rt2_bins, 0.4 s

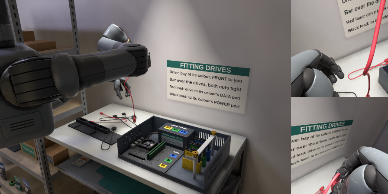R 624 165 378, 27 26 -93, 75 -66 3, 0, tips 16 43 121, 25 59 126, 6 45 121, -14 43 57. L 576 297 212, 9 -34 -94, -93 -36 4, 41, tips 17 -20 124, 26 -76 125, 6 -78 125, -13 -40 67. Base. Camera 9 -790 636, 51 79 -34, 83 -55 -3

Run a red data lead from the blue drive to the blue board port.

0 128 128 128 128 128 128 255 128 128 128 128 128 128 128 128 128 128 128 128 137 124 84 120 141 149 178 128 128 127 128 132 128 128 130 128 128 128 128 128 128 128
